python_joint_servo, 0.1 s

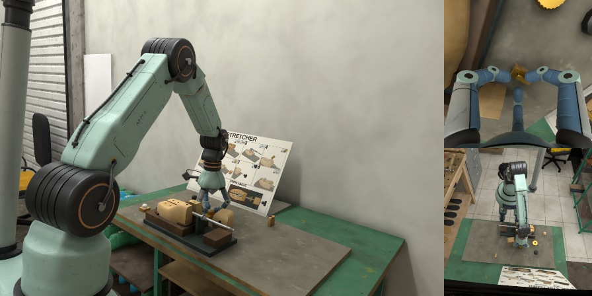R joints -14 32 98 -2 44 15, 489 130 39, -1 1 -100, 100 1 -1, 27, tips 0 -21 132, 18 11 132, -18 11 133. Torso joints 283. Base. Camera -269 -555 465, 75 64 -20, 66 -75 5
arm.servo_j([-0.249, 0.555, 1.703, -0.034, 0.764, 0.262])
arm.gripper.move(0.027)
arm.move_thumb(0.000, -0.021, 0.132)
arm.move_index(0.018, 0.011, 0.132)
arm.move_middle(-0.018, 0.011, 0.133)
torso.move(0.283)
base.move(0.000, 0.000, 0.000)

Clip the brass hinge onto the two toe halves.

arm.servo_j([-0.247, 0.569, 1.708, -0.033, 0.745, 0.260])
arm.move_thumb(0.000, -0.022, 0.132)
arm.move_index(0.019, 0.011, 0.132)
arm.move_middle(-0.018, 0.011, 0.132)
